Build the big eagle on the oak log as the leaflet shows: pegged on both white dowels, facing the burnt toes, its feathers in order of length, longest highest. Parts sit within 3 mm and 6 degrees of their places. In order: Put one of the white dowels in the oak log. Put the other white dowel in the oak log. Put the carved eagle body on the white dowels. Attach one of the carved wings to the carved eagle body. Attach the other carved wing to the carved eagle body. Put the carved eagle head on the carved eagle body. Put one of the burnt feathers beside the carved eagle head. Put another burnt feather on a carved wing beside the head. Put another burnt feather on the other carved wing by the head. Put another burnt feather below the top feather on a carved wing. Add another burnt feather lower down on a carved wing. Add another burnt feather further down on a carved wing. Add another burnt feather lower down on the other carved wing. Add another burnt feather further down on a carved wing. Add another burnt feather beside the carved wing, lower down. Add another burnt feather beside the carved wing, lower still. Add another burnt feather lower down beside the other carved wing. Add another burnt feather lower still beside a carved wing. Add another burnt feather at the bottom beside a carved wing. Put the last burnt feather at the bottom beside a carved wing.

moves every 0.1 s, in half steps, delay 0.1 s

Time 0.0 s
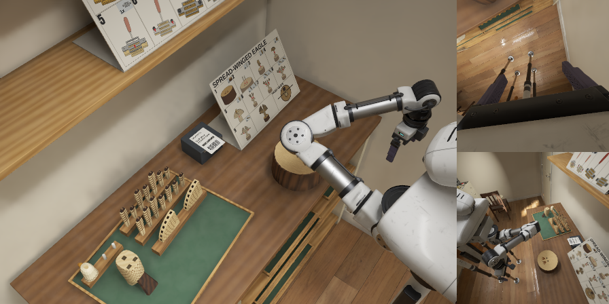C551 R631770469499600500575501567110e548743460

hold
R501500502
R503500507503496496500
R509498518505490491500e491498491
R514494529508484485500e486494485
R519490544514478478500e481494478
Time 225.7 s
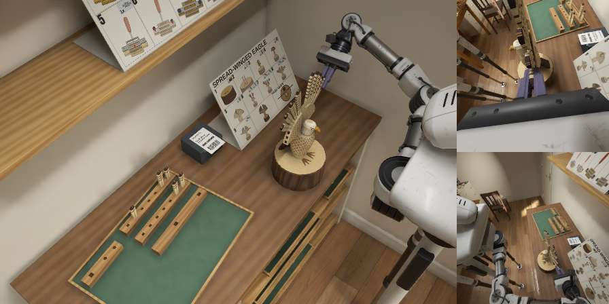C551 R576762531453558433419502559006e655749499

R498504496
R497502495
R497504495
R495506494
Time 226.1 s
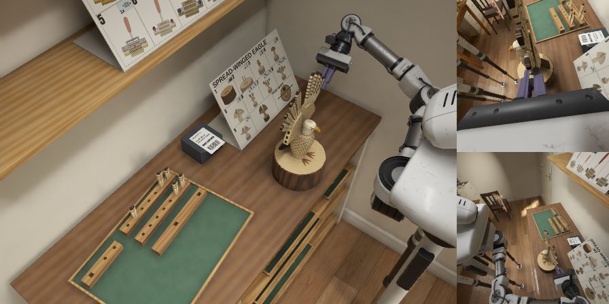C551 R575763531453558433419502559006e655749499

R496506495
R496506495
R495506494
R495506494
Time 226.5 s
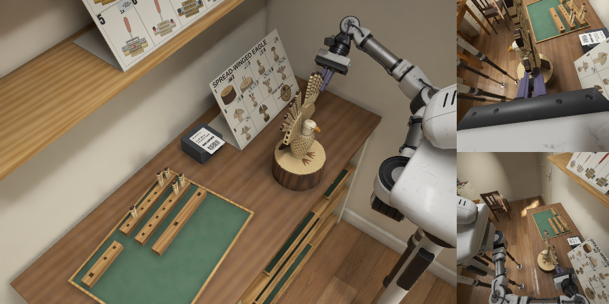C551 R574764529453558433419502559006e656750498

R497506493
R497504495
R496504495
R496504497
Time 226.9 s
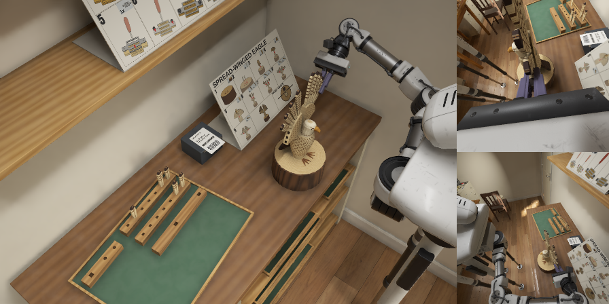C551 R574765528453558433419502559006e656750498

R500500500
hold
R500500500
hold
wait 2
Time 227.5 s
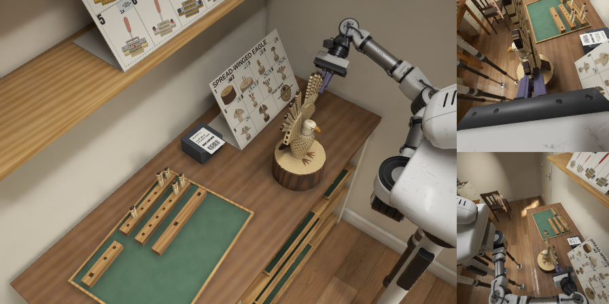C551 R574765528453558433419502559006e656750498

R500502500500500500522
hold
hold
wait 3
R502496504
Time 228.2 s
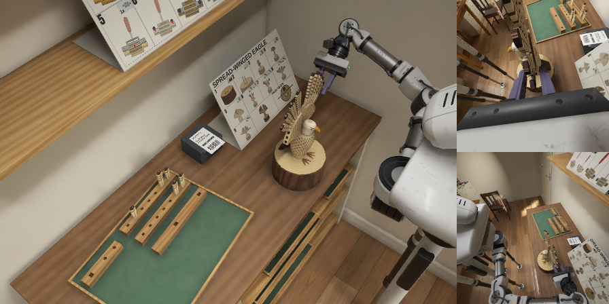C551 R574765528453558433419502559028e656750498

R505492511
R513484518
R522476527502500499500
R531472532505500497500
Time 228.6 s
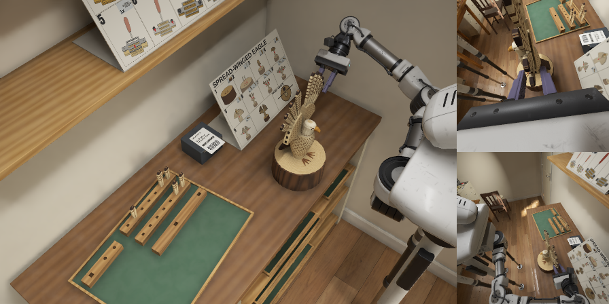C551 R576762532453558433419502559028e655748499

R540476528511498495500
R547488511516498492500e517458481
R555508480521500488500e551452458
R558526450524500484500e576466442
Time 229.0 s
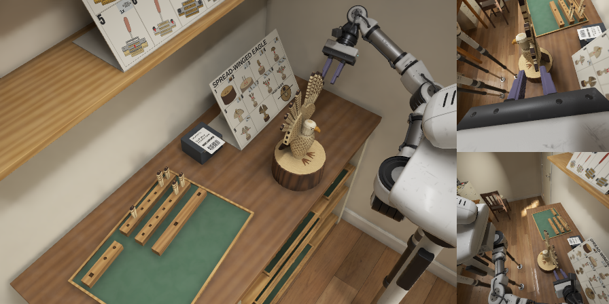C551 R584759535456565438419500558028e658741495

R552548429527498483500e588482429
R544558421529498482500e584484425
R537556425527498483500
R530546437522498485500
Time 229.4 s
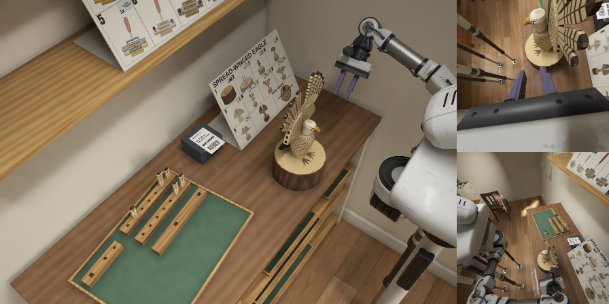C551 R596770519467583454418499557028e675737480

R522534454516498488500
R515526466512498492500
R511516477508498494500
R507510486
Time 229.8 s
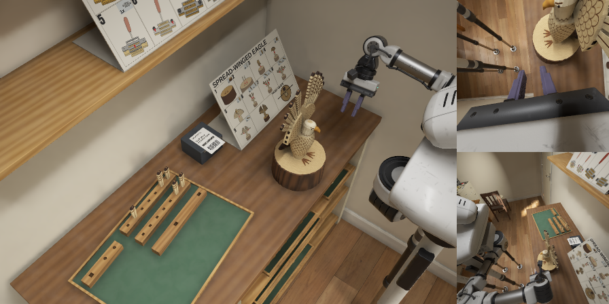C551 R599776511473588462417499556028e681736472

R504504494502500499500
hold
R500500500
hold
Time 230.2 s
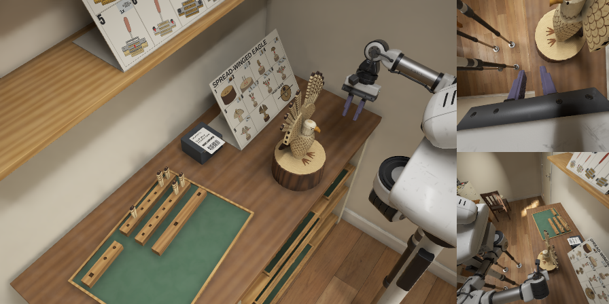C551 R600776510473589463417498556028e682736471

B500501500
B499505500
B497511500
B494519500
B492526500
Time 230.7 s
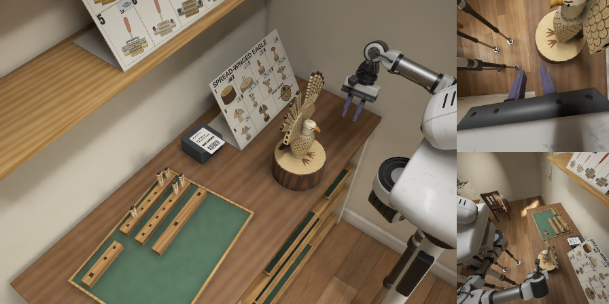C551 R599777507473589463417499556028e680736467

B490532500
B489536499
B488539499
B488541500
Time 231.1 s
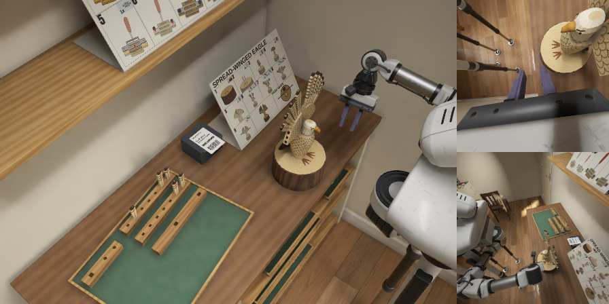C551 R593776492473589463417499556028e675736453

B488542500
B488541500
B489538500
B490534500
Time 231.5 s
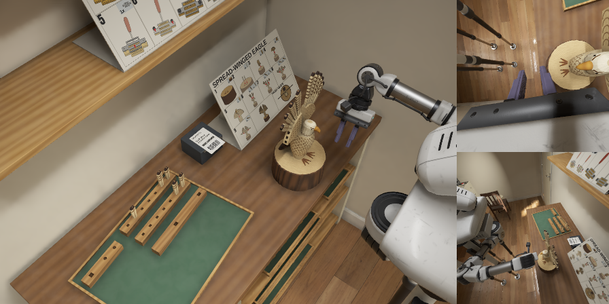C551 R587776477473589463417499556028e668736437

B491529499
B493523499
B495516500
B498508500
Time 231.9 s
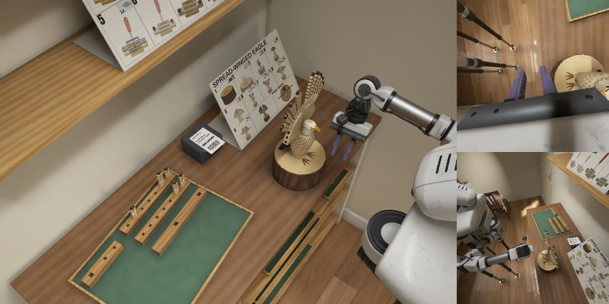C551 R583776465473589463417498556028e665736427

hold
hold
hold
hold
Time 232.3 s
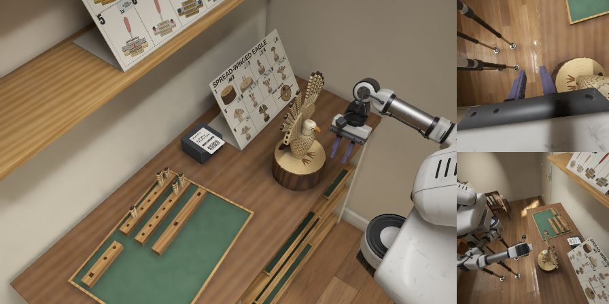C551 R582777465473589463417499556028e664736427

hold
hold
hold
R484498494502500499500
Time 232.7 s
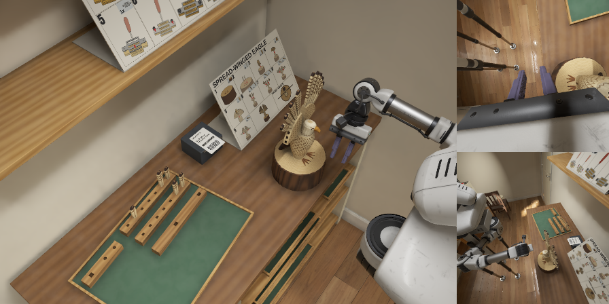C551 R582776465473589463417499556028e664736426

R464496489505500497500
R440492480511500495500
R419488474513502494500e466470525
R398486467516502492500e453482545
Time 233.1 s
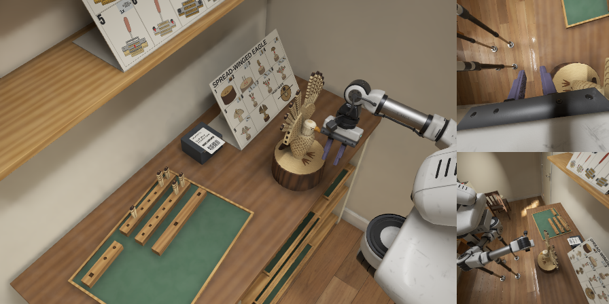C551 R571775461476592469417498556028e660731430

R382486465518502491500e433492565
R371484466520502491500e413498579
R366484471520502491500e392492580
R364486479518502491500e374496580
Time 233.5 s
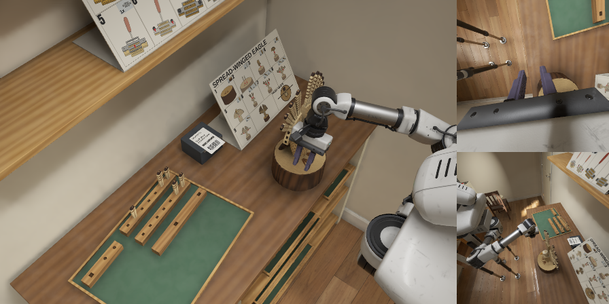C551 R545772455482597482418496557028e642729445

R362490488516502492500e361494571
R362494499514502491500e350504562
R361496506513500490500e345492543
R360500513511498490500e344482521
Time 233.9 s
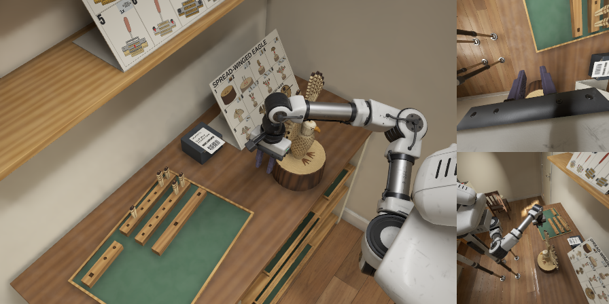C551 R516770453490599491418496557028e611729458

R359500516511498490500e344478503
R363504519511498490500e345488492
R362508521510498493500e347498482
R364522527508498494500e350514474
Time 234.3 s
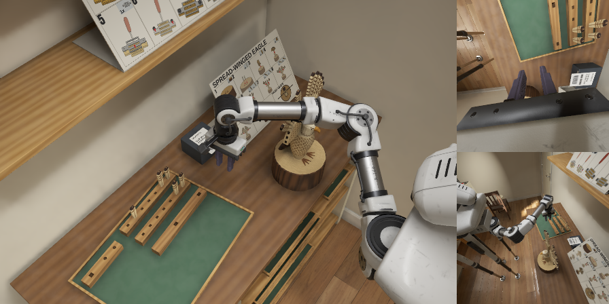C551 R484771457498600499417499555028e578726457

R370536533506498495500e356528467
R382560541505496496500e373546465
R396580547
R416596551
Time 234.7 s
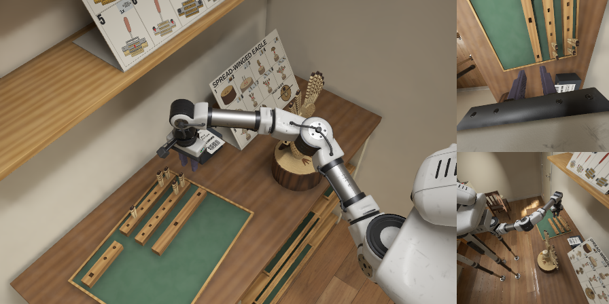C551 R462782464501600501415500553028e550735449

R435602549501498502500
R455596539
R472582529499498503500
R487564519
